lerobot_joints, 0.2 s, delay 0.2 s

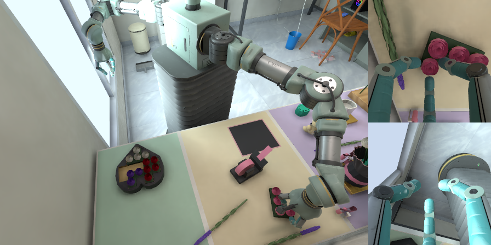R joints 92 62 -94 122 -124 106 52, 406 -299 150, 0 0 -100, -90 43 0, 34, tips 0 -25 147, 22 13 146, -22 12 146. L joints 87 105 -113 67 -101 78 -143, 150 766 41, 0 0 -100, 17 -99 0, 34, tips 0 26 146, 22 -12 146, -21 -13 146. Torso joints 329. Base. Camera 530 705 791, -31 -54 -78, -82 57 -6
{"right_j1.pos": 91.9, "right_j2.pos": 62.2, "right_j3.pos": -93.7, "right_j4.pos": 122.2, "right_j5.pos": -124.2, "right_j6.pos": 106.1, "right_j7.pos": 51.7, "right_grip.pos": 24, "right_thumb_x.pos": 0.0, "right_thumb_y.pos": -25.2, "right_thumb_z.pos": 146.6, "right_index_x.pos": 22.1, "right_index_y.pos": 12.9, "right_index_z.pos": 146.4, "right_middle_x.pos": -21.7, "right_middle_y.pos": 12.1, "right_middle_z.pos": 146.4, "left_j1.pos": 86.8, "left_j2.pos": 105.1, "left_j3.pos": -113.0, "left_j4.pos": 67.4, "left_j5.pos": -100.5, "left_j6.pos": 78.2, "left_j7.pos": -142.9, "left_grip.pos": 24, "left_thumb_x.pos": 0.0, "left_thumb_y.pos": 25.5, "left_thumb_z.pos": 146.3, "left_index_x.pos": 21.7, "left_index_y.pos": -12.5, "left_index_z.pos": 146.5, "left_middle_x.pos": -21.4, "left_middle_y.pos": -12.7, "left_middle_z.pos": 146.4, "t1.pos": 328.6, "forward.pos": 0.0, "left.pos": 0.0, "turn_left.pos": 0.0}

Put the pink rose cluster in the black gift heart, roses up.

{"right_j1.pos": 91.9, "right_j2.pos": 62.2, "right_j3.pos": -93.7, "right_j4.pos": 122.2, "right_j5.pos": -124.2, "right_j6.pos": 106.1, "right_j7.pos": 51.7, "right_grip.pos": 24, "right_thumb_x.pos": 0.0, "right_thumb_y.pos": -25.2, "right_thumb_z.pos": 146.6, "right_index_x.pos": 22.1, "right_index_y.pos": 13.0, "right_index_z.pos": 146.4, "right_middle_x.pos": -21.8, "right_middle_y.pos": 12.0, "right_middle_z.pos": 146.4, "left_j1.pos": 87.0, "left_j2.pos": 104.9, "left_j3.pos": -114.4, "left_j4.pos": 67.4, "left_j5.pos": -99.5, "left_j6.pos": 76.8, "left_j7.pos": -142.3, "left_grip.pos": 24, "left_thumb_x.pos": 0.0, "left_thumb_y.pos": 24.9, "left_thumb_z.pos": 146.3, "left_index_x.pos": 21.8, "left_index_y.pos": -12.6, "left_index_z.pos": 146.4, "left_middle_x.pos": -21.5, "left_middle_y.pos": -12.9, "left_middle_z.pos": 146.4, "t1.pos": 328.6, "forward.pos": 0.1, "left.pos": -0.1, "turn_left.pos": 0.0}
